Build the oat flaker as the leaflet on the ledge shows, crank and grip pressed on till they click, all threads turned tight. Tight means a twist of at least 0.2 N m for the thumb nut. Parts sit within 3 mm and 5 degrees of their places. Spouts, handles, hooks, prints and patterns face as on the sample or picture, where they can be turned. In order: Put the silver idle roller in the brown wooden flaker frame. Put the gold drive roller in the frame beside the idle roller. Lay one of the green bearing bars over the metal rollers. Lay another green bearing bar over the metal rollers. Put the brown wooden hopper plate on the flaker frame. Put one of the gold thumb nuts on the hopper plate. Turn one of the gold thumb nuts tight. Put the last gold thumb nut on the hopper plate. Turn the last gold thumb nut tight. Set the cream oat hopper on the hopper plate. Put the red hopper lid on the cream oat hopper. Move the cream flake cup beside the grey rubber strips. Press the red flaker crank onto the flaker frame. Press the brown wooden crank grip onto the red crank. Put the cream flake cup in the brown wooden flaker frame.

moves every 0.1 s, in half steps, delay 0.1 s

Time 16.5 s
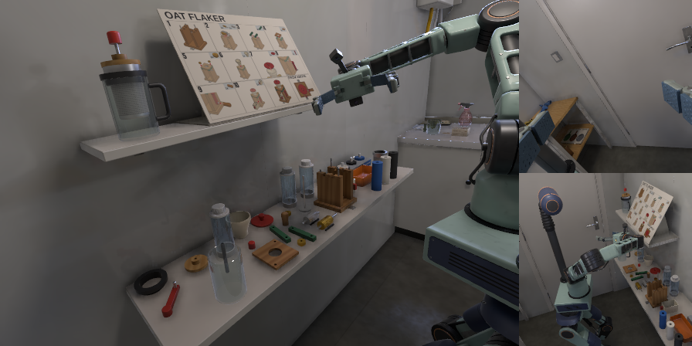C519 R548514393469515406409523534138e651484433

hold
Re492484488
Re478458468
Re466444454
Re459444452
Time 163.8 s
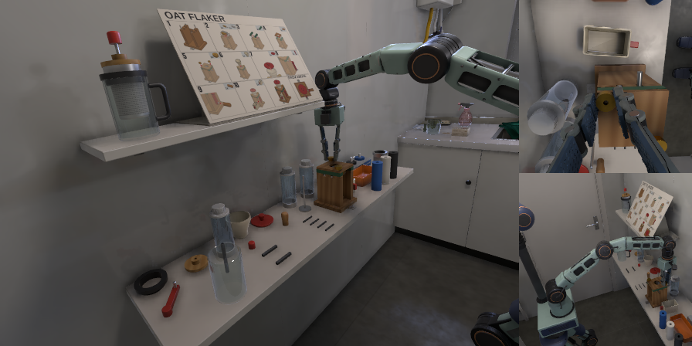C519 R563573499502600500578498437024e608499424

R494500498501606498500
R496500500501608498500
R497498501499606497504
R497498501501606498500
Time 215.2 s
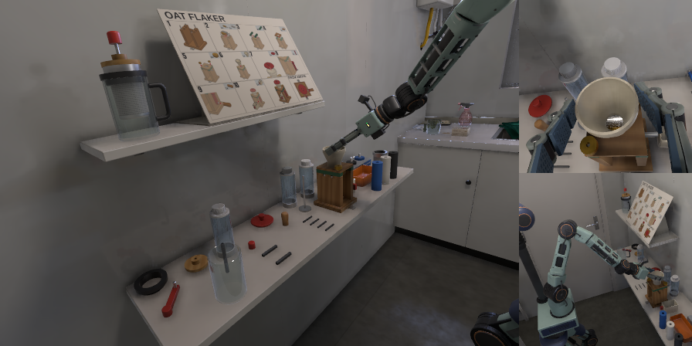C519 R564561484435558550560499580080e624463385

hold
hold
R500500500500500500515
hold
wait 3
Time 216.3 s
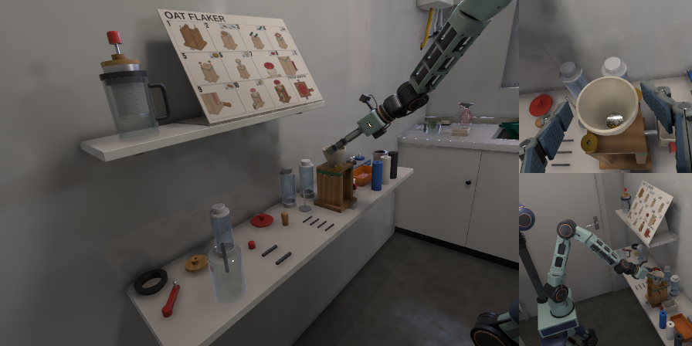C519 R565560483435558550560499580096e625462384

R533472472
R527472459499500497500
R516474444498498495489
R489488431495494490500
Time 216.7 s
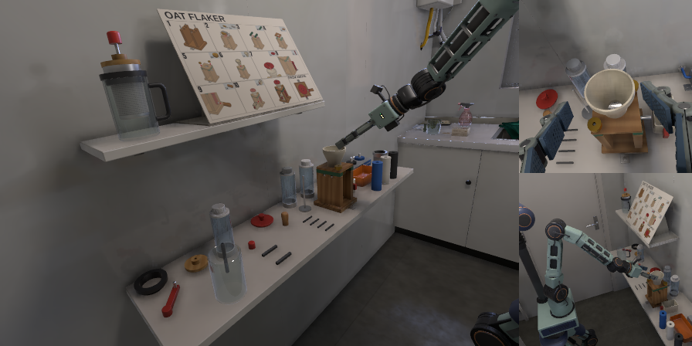C519 R572554475436559550561499580095e639457379

R458508426494494487477
R432526432494494489500
R421538445493494491481
R415546460495494491500
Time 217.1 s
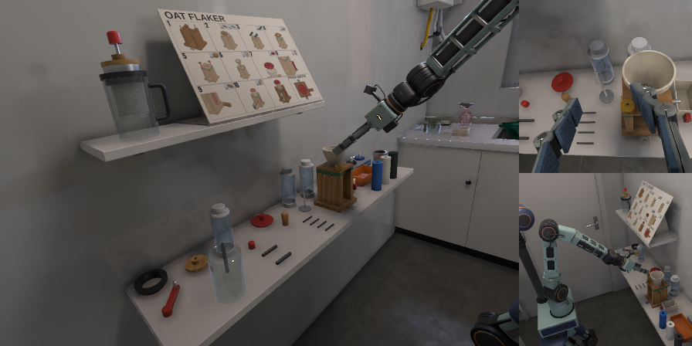C519 R561556460439566544557498582069e646454375

R413548470496494494484
R413550476496494494500e410532499
R412550484496494494486e411538502
R409552490495494496500
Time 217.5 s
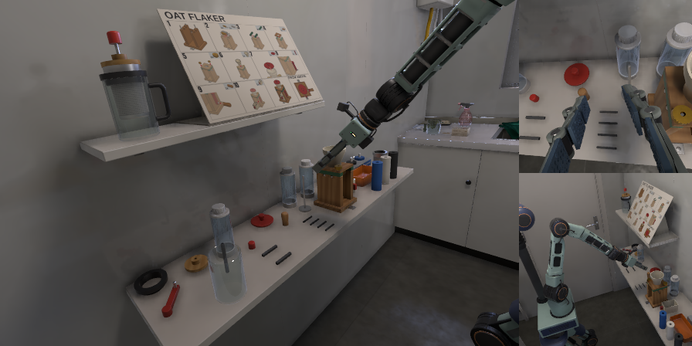C519 R542567454441570540553497585047e628460375

R413554496497496497495
R414554500497496497500
R414554505497494497500
R415556509497494497500
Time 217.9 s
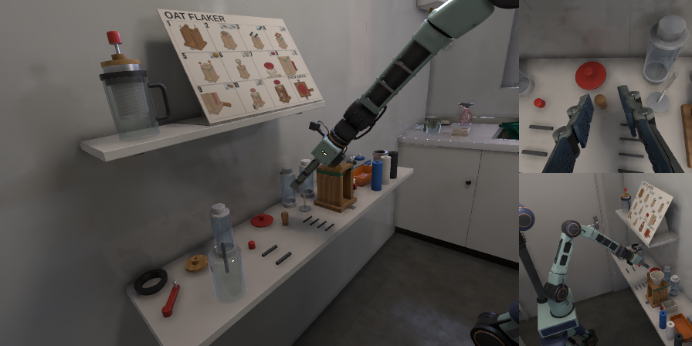C519 R522579453442574535550498587038e610470378

R416558510496494499500
R421556514496496499500
R431552518498496499500
R449542514e458558509
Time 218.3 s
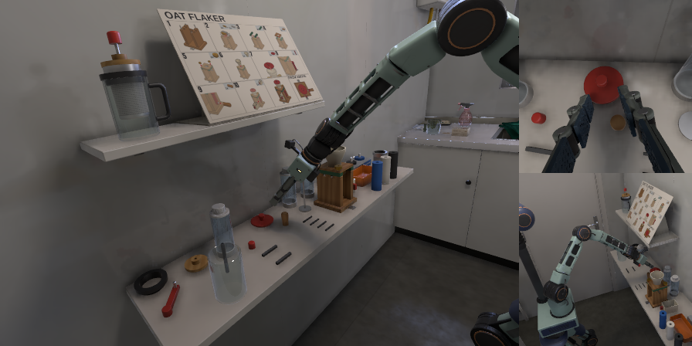C519 R504592455443576531547499588038e594486382

R469528514e474540507
R484512509e489520506
Re498504506
R499498502
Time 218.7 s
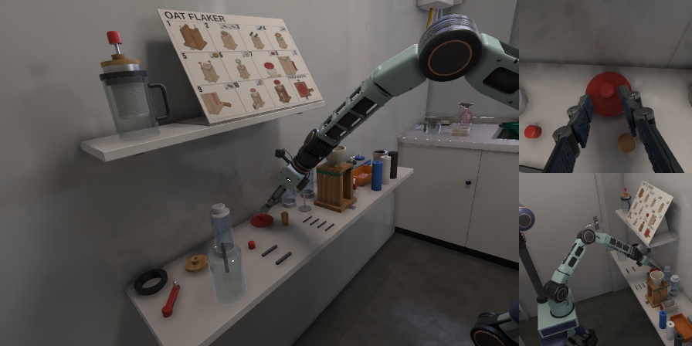C519 R498598457443576530546499589038e588495383

hold
hold
hold
R491512505
R481524510
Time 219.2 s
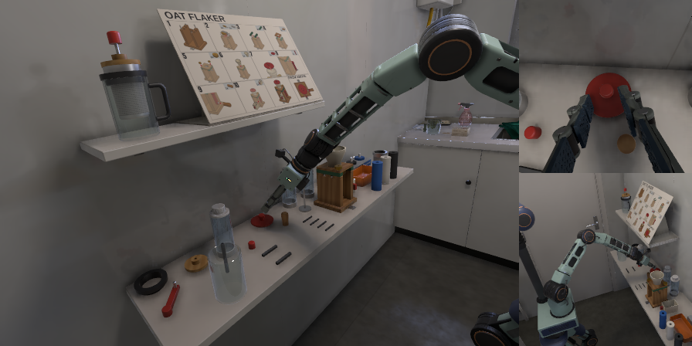C519 R498598458442576531546499589038e588495384

R476532512
R478530513
R480526512
R482522508
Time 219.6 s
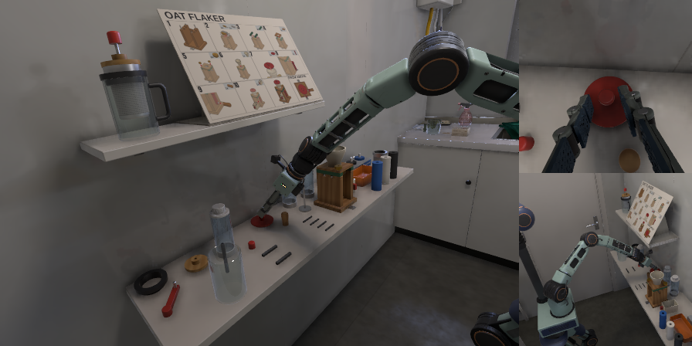C519 R494604460443576531546499589038e584502386

R486516507
R491514507
R494508504
hold
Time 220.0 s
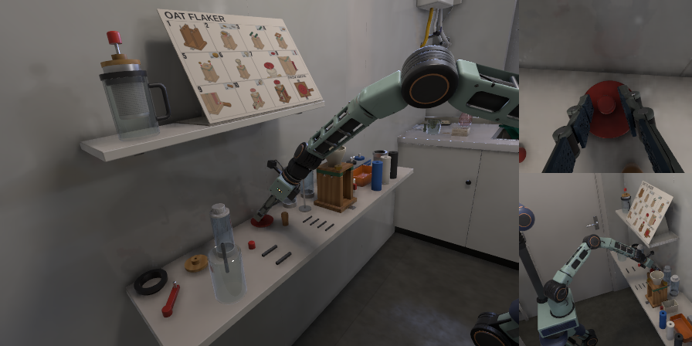C519 R491608462443576531546499589038e582508387

hold
R501498498500500500477
hold
hold
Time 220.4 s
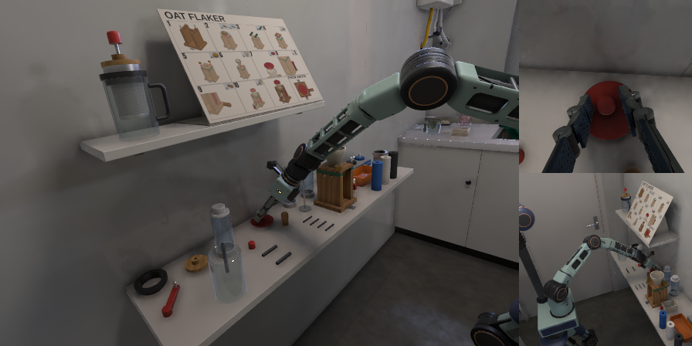C519 R490608462443576531546499589036e582508387

hold
hold
hold
hold
R500500500500500500504
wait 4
R502482501
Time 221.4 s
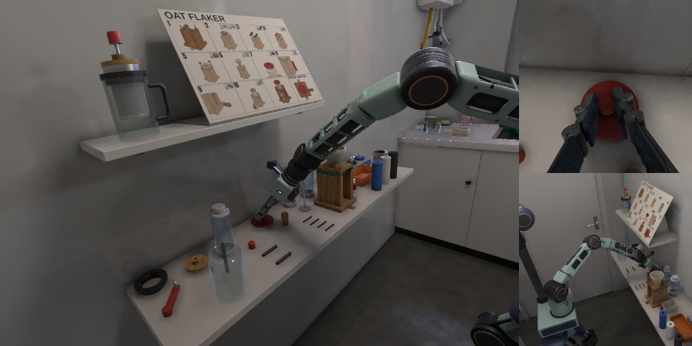C519 R490608462443576531546499589022e582508387

R504460500
R515436495
R530424490501500503500
R553420491504502506500
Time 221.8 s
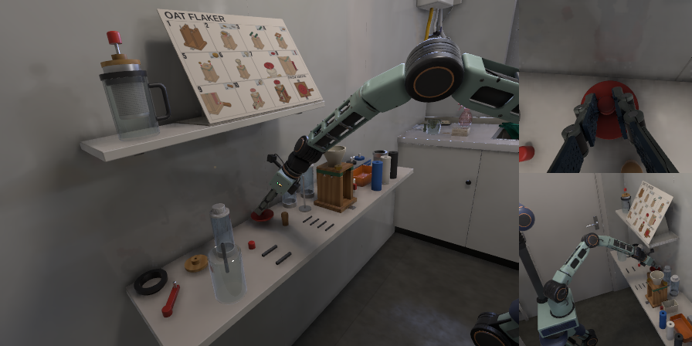C519 R492600461442576531546499589022e584503385

R574428493505502509500e567406499
R583438492507502509500e572412498
R589448492508502507500e556430473
R594452492508502507500
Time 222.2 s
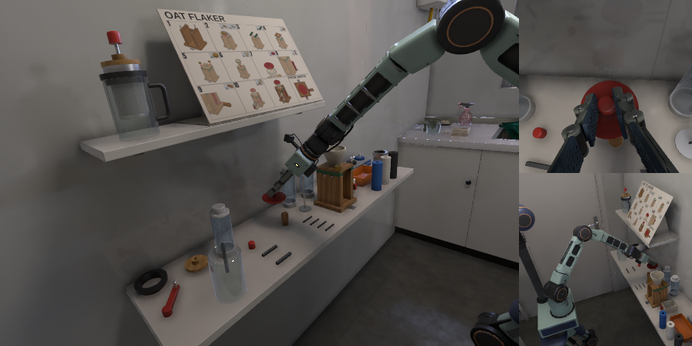C519 R506584459438570535547498588022e598483384

R593450494510502508500
R590440501507502505500
R584430510504500501500
R574424520499500497500e591444510
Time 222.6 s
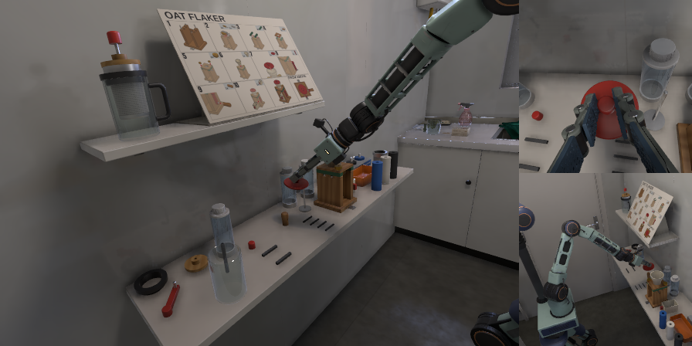C519 R527572458435564540549496587022e609471374

R563420527495500496500e586454510
R559420536494500493500e568468503
R560424545493498491500e548478499
R562444557492498488500
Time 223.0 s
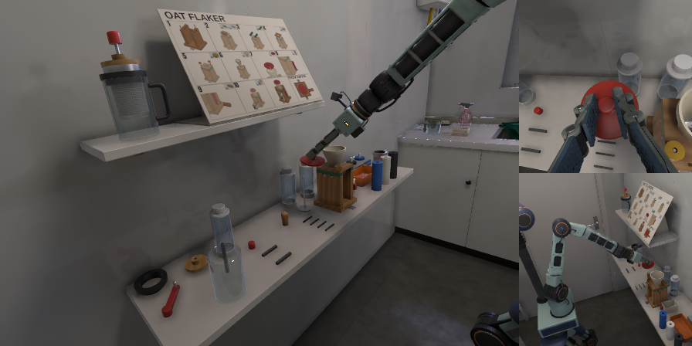C519 R542555463436567538548496587022e627460376

R565470571491500486500
R555492567490500487500
R540502550492500493500
R523504528
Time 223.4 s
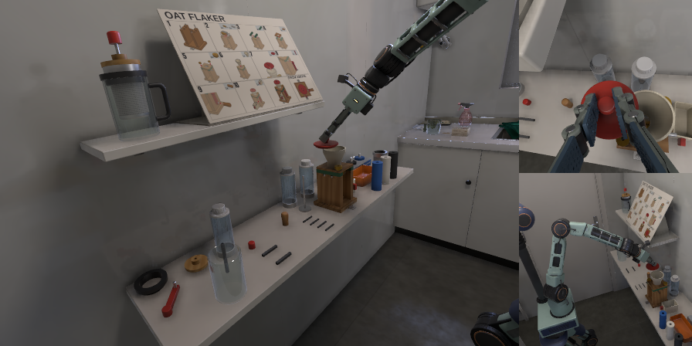C519 R555548476442575532547499588022e627461379

R509502510
hold
R498500499
hold
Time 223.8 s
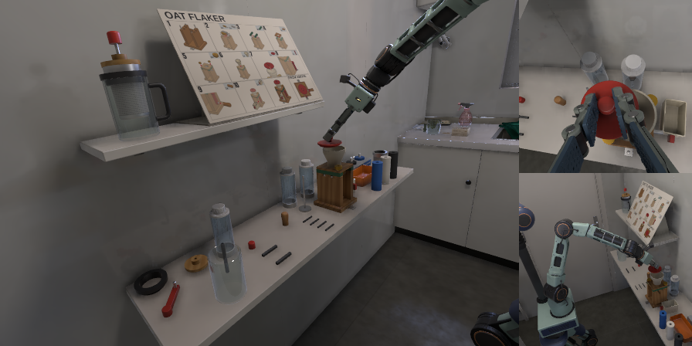C519 R558548479443576531547499588022e626462382

hold
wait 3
R512502513501500498500
R525506525
R526514525
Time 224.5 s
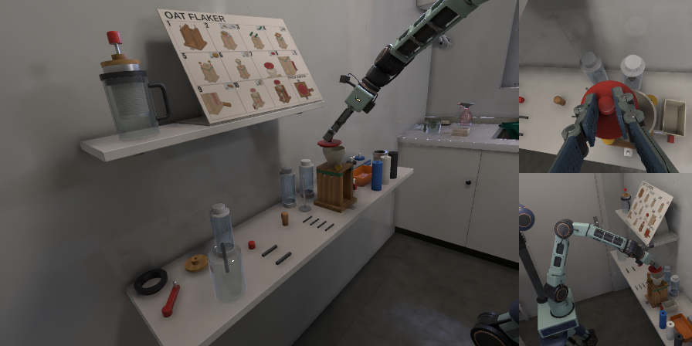C519 R559548480444577531547499588022e625462382

R521518519
R512512509
hold
R500500500
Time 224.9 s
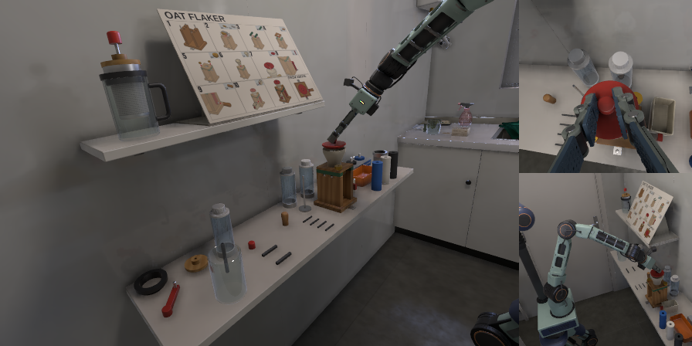C519 R564551485444577531547499588022e625463386

hold
hold
R501504498498500499500
R501508498
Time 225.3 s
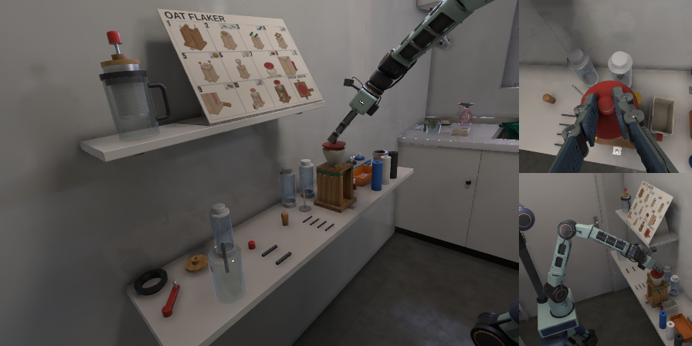C519 R564552485444577531547499588022e625463386

R500510500
R500508500
R500508500
R500510500
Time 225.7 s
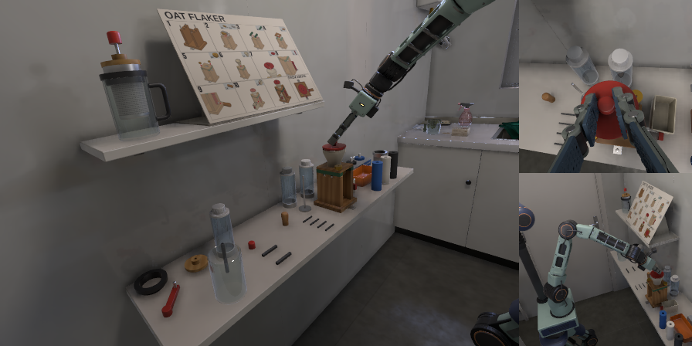C519 R564554485444577531547499588022e624463386

R500512500
R500508500
R500500500
hold
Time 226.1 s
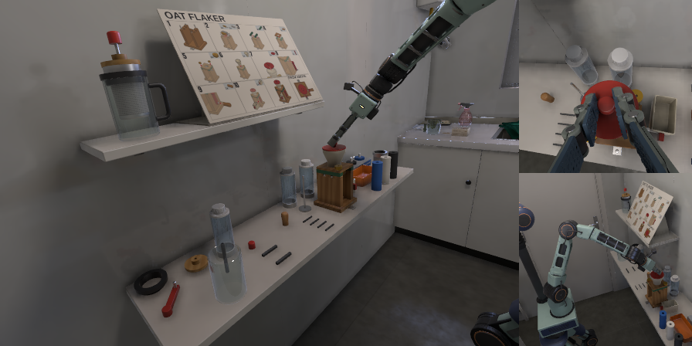C519 R563555485444577531547499588022e624464387

hold
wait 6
R500500500500500500516
hold
hold
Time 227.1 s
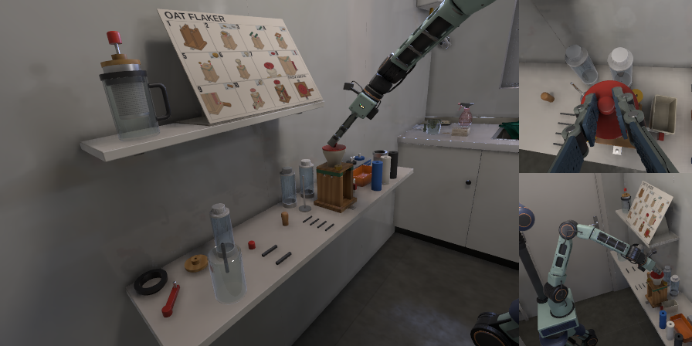C519 R563555485444577531547499588023e624464387

hold
hold
hold
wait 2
R511486494
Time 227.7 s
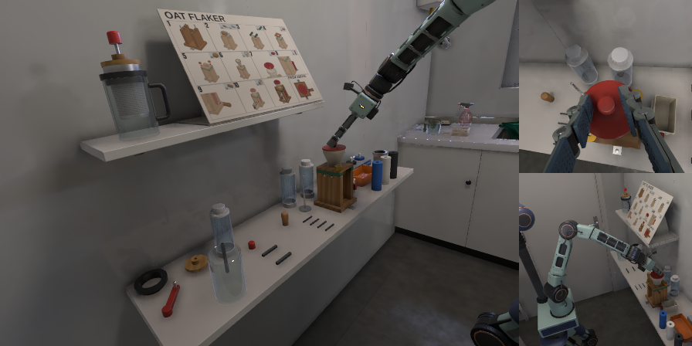C519 R563555485444577531547499588038e624464387

R521470489
R527462485
R529466486
R539482483
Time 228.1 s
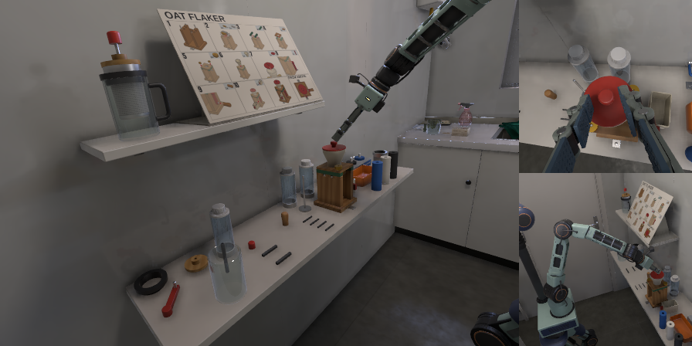C519 R568548482444577531547499588038e629461384

R550504481499504502497
R558536484504510506500
R558564489508518507494
R554580493508520507500
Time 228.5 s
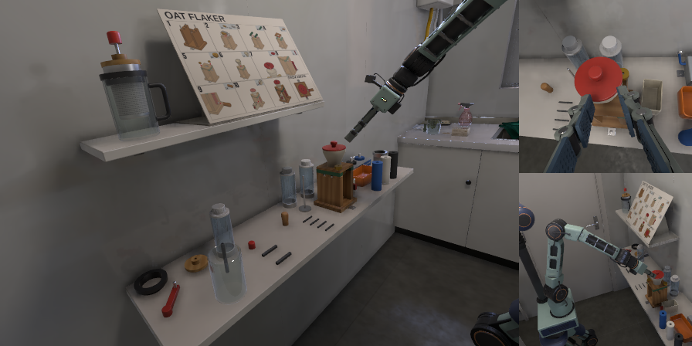C519 R579552479443574536552499586033e639457381

R548586499508520507496e477510519
R542590508508520507500
R536592512508520507500
R533592515507522509500
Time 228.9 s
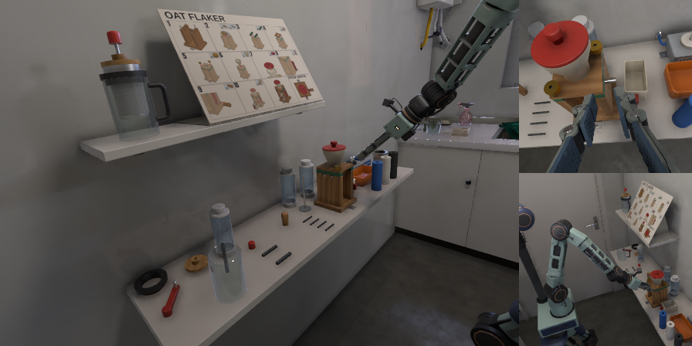C519 R589572479445568548564498577026e635458385

R531594519507522509500
R525590523509522510500
R518584526509522510500e398596550
R508566524508516507500
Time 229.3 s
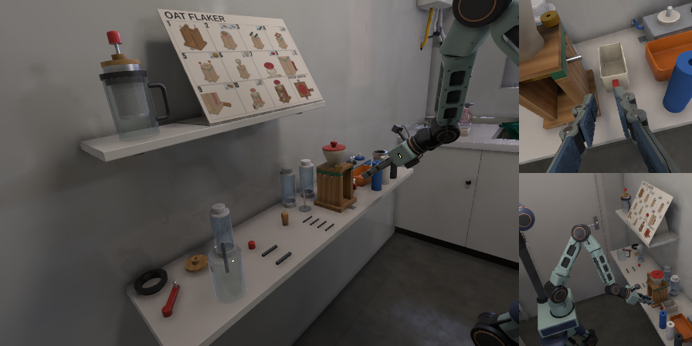C519 R595592483449561560576499565026e613473396

R496542522505508504500
R495522513501504503500
hold
hold
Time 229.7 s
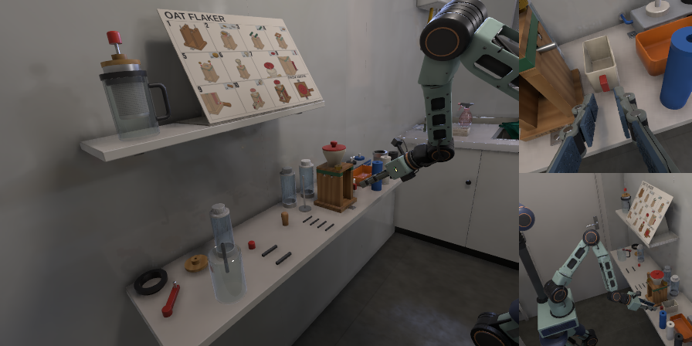C519 R595601487451558565579500561026e602486403

R500498500
hold
hold
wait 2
R493508512
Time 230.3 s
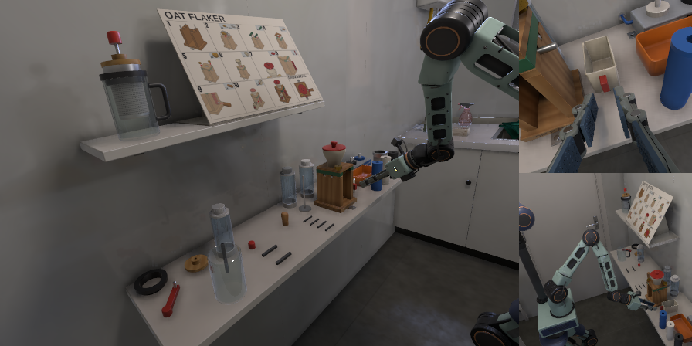C519 R595600487451558565579500561026e602486403

R485518522
R479526526
R479524526
R484520524
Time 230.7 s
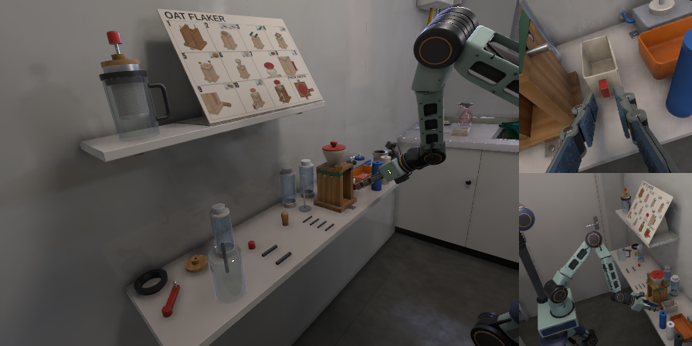C519 R591604491450558565579500561026e600490405

R486516520
R488514515
R491512512
R495506507
